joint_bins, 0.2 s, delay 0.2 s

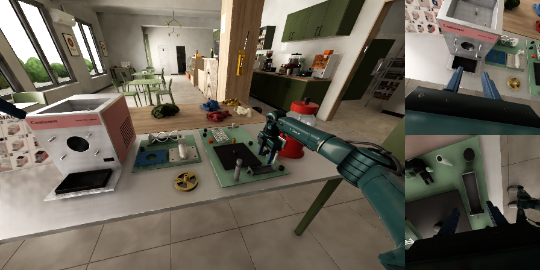R joints 75 48 -70 57 -103 92 98, 567 -425 102, 0 0 -100, -100 0 0, 62. L joints 147 68 -120 100 -86 76 30, 511 380 412, 64 0 -77, 0 -100 0, 43. Torso joints 378. Base. Camera 118 -19 531, 85 -18 -50, -20 -98 0

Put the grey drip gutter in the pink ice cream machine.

128 128 128 128 128 128 128 143 128 128 128 128 128 128 128 100 128 128 128 128
